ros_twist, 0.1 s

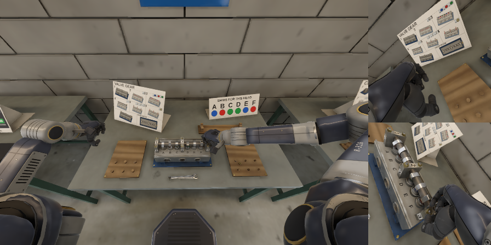R 461 -132 147, 0 0 -100, 81 59 0, 10, tips 18 29 106, 17 65 108, 7 44 74, -10 40 66, -22 39 60. L 446 403 243, 0 0 -100, -100 -1 0, 20, tips 17 -22 106, 17 -72 108, 6 -43 74, -10 -40 66, -22 -39 60. Base. Head 0 49. Camera 111 1 742, 66 0 -75, 0 -100 0

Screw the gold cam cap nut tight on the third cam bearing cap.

right_twist: {linear: {x: 0.000, y: 0.000, z: 0.000}, angular: {x: 0.00, y: 0.00, z: 0.00}}
right_gripper: {position: 0.009}
right_thumb: {thumb_x: 0.000, thumb_y: 0.000, thumb_z: 0.000}
right_index: {index_x: 0.000, index_y: 0.000, index_z: 0.000}
right_middle: {middle_x: 0.000, middle_y: 0.000, middle_z: 0.000}
right_ring: {ring_x: 0.000, ring_y: 0.000, ring_z: 0.000}
right_little: {little_x: 0.000, little_y: 0.000, little_z: 0.000}
left_twist: {linear: {x: 0.003, y: 0.002, z: -0.002}, angular: {x: 0.00, y: 0.00, z: 0.00}}
left_gripper: {position: 0.021}
left_thumb: {thumb_x: 0.000, thumb_y: 0.000, thumb_z: 0.000}
left_index: {index_x: 0.000, index_y: 0.000, index_z: 0.000}
left_middle: {middle_x: 0.000, middle_y: 0.000, middle_z: 0.000}
left_ring: {ring_x: 0.000, ring_y: 0.000, ring_z: 0.000}
left_little: {little_x: 0.000, little_y: 0.000, little_z: 0.000}
cmd_vel: {linear: {x: 0.000, y: 0.000}, angular: {z: 0.00}}
head: {pan: 0.00, tilt: 0.00}
